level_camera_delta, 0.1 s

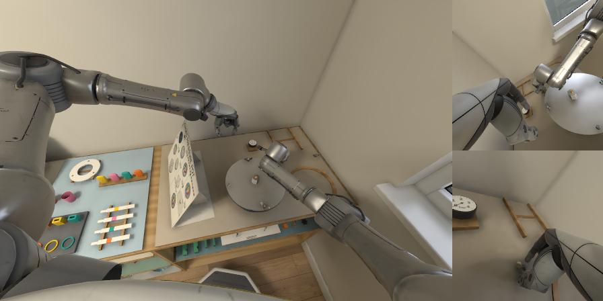R 285 765 567, 0 100 -1, 68 0 73, 15, tips 15 28 134, 17 72 135, 6 47 80, -11 43 71. L 4 473 505, 0 100 0, -93 0 -35, 24, tips 14 -23 135, 17 -79 136, 7 -47 80, -11 -44 71. Base. Camera 1628, 0 76 65, 100 0 0

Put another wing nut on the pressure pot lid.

R500505500500500500494t501504500i500495500m500500501r500500500 L500500500500500500499t500500500i500500500m500500500r500500500 B500500500
